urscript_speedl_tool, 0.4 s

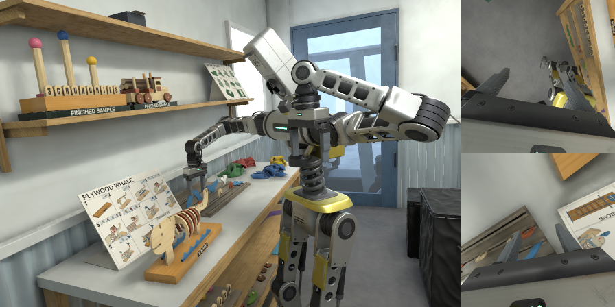R -195 412 1390, -2 100 2, -66 0 -75, 68. L 193 163 797, 0 100 0, -42 0 91, 110. Base. Camera 553, -2 18 98, 100 9 0

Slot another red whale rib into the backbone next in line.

speedl(in_tool([-0.083, -0.100, 0.097, 0.01, 0.08, -0.60]), a=5) # right
rq_move(96) # right
speedl(in_tool([0.000, 0.000, 0.000, 0.00, 0.00, 0.00]), a=5) # left
rq_move(0) # left
set_base([0.000, 0.000, 0.000])
